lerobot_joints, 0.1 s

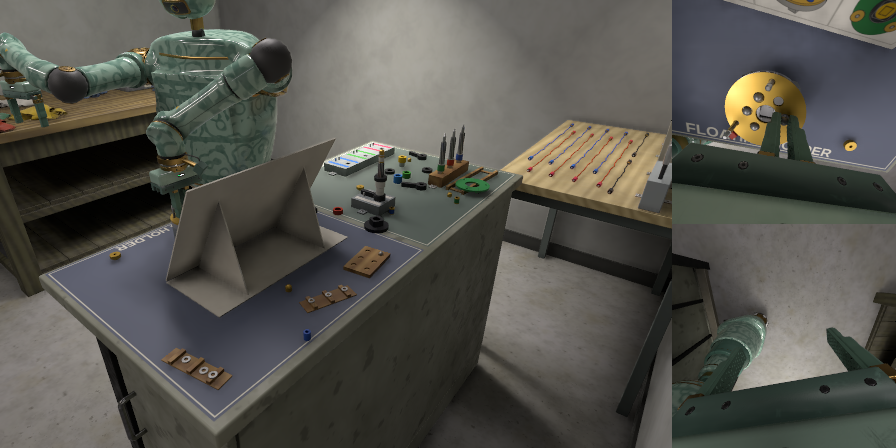R joints 93 -13 75 117 38 131 28, 320 -477 224, 0 0 -100, 0 -100 0, 110. L joints -63 145 49 112 116 -68 -19, 427 189 86, 0 0 -100, 97 -26 0, 10. Torso joints 380. Base. Camera 1187 952 578, -81 -36 -46, -41 91 0
{"right_j1.pos": 92.6, "right_j2.pos": -12.8, "right_j3.pos": 74.8, "right_j4.pos": 117.2, "right_j5.pos": 37.5, "right_j6.pos": 131.2, "right_j7.pos": 27.5, "right_grip.pos": 100, "left_j1.pos": -63.5, "left_j2.pos": 144.5, "left_j3.pos": 48.7, "left_j4.pos": 111.7, "left_j5.pos": 116.2, "left_j6.pos": -68.0, "left_j7.pos": -18.9, "left_grip.pos": 9, "t1.pos": 380.1, "forward.pos": 0.0, "left.pos": 0.0, "turn_left.pos": 0.0}

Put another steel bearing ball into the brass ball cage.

{"right_j1.pos": 92.6, "right_j2.pos": -12.8, "right_j3.pos": 74.8, "right_j4.pos": 117.2, "right_j5.pos": 37.5, "right_j6.pos": 131.2, "right_j7.pos": 27.5, "right_grip.pos": 100, "left_j1.pos": -64.2, "left_j2.pos": 144.6, "left_j3.pos": 48.3, "left_j4.pos": 111.7, "left_j5.pos": 114.9, "left_j6.pos": -67.1, "left_j7.pos": -18.7, "left_grip.pos": 0, "t1.pos": 380.1, "forward.pos": 0.2, "left.pos": 0.0, "turn_left.pos": 0.0}
